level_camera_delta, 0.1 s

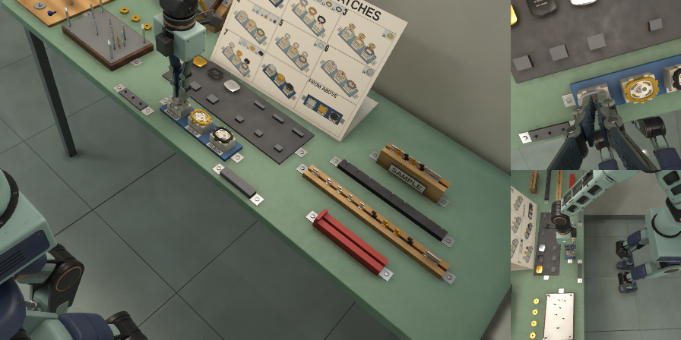R -93 724 794, 0 100 0, 74 0 -67, 6. Base. Camera 1616, 8 78 62, 99 -11 0

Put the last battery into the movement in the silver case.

R500501501500500500501 B500500500
